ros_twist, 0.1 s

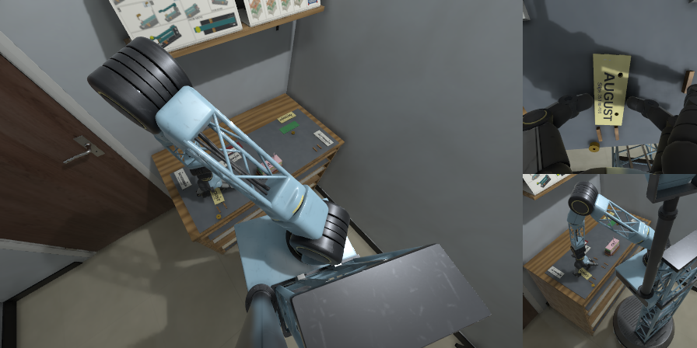R 469 318 832, 0 0 -100, 16 -99 0, 54, tips 0 -39 162, 30 124 157, 0 38 164, -30 122 159. Base. Camera 5 185 1736, 48 -14 -86, -28 -96 0

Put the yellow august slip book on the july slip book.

twist: {linear: {x: 0.000, y: 0.000, z: -0.022}, angular: {x: 0.00, y: 0.00, z: 0.00}}
gripper: {position: 0.049}
thumb: {thumb_x: 0.000, thumb_y: 0.023, thumb_z: -0.020}
index: {index_x: 0.000, index_y: 0.000, index_z: 0.000}
middle: {middle_x: 0.000, middle_y: -0.030, middle_z: -0.020}
ring: {ring_x: 0.000, ring_y: -0.004, ring_z: 0.013}
cmd_vel: {linear: {x: 0.000, y: 0.000}, angular: {z: 0.00}}
